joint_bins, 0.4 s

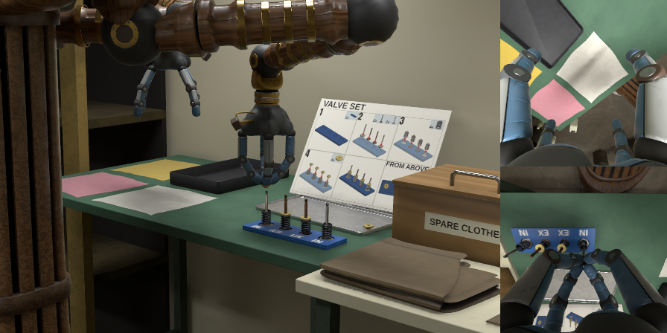R joints 58 96 -104 132 84 -76 29, 502 -231 968, 0 0 -100, 71 70 0, 8, tips 0 -14 176, 16 -1 176, 0 13 175, -14 -1 176. L joints -61 91 83 120 -94 -96 31, 587 199 1094, 0 0 -100, 0 -100 0, 195, tips 0 110 179, 110 0 179, 0 -110 179, -110 0 179. Torso joints 347. Base. Camera -951 -1441 1377, 74 64 -20, 66 -75 0

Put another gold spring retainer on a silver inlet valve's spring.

128 127 126 128 126 128 129 8 128 128 128 128 128 128 128 128 128 128 128 128 128 128 128 128 128 128 128 255 128 128 128 128 128 128 128 128 128 128 128 128 128 128 128 128
